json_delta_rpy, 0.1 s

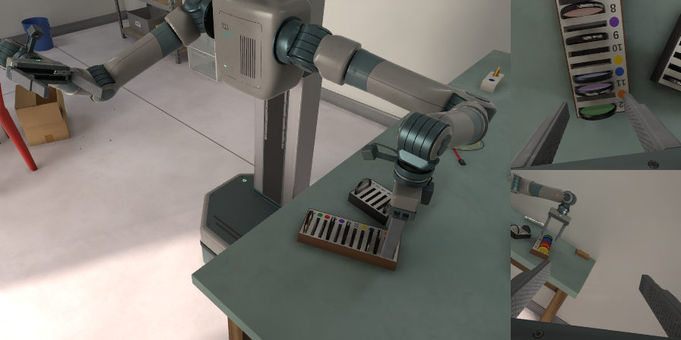R 656 11 282, -13 99 -7, 91 14 40, 128. L 335 680 62, 0 0 -100, -93 -37 0, 78. Camera 949 868 691, -57 -55 -62, -70 72 1

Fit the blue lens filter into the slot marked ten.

{"right": {"position": {"x": 0.2, "y": -0.3, "z": -0.1}}, "left": {"position": {"x": 2.7, "y": -8.0, "z": -5.8}}}
